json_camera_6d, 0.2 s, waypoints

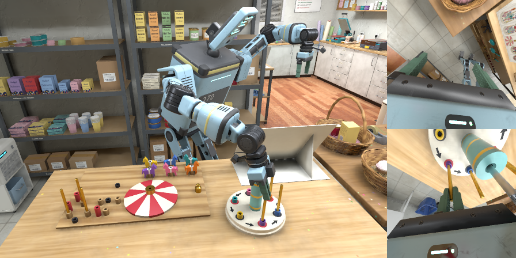R 245 220 827, 32 91 27, 44 -40 80, 9. L 630 -323 1433, 2 90 43, -69 33 -64, 110. Base. Camera 727, -2 -90 -44
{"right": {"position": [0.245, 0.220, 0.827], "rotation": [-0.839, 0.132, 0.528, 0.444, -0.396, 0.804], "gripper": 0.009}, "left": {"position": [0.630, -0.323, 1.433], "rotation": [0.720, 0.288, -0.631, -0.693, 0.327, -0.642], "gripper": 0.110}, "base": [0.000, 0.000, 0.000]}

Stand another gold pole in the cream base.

{"right": {"position": [0.245, 0.225, 0.830], "rotation": [-0.839, 0.133, 0.528, 0.443, -0.397, 0.804], "gripper": 0.000}, "left": {"position": [0.630, -0.323, 1.433], "rotation": [0.720, 0.287, -0.631, -0.693, 0.327, -0.642], "gripper": 0.110}, "base": [0.000, 0.000, 0.000]}
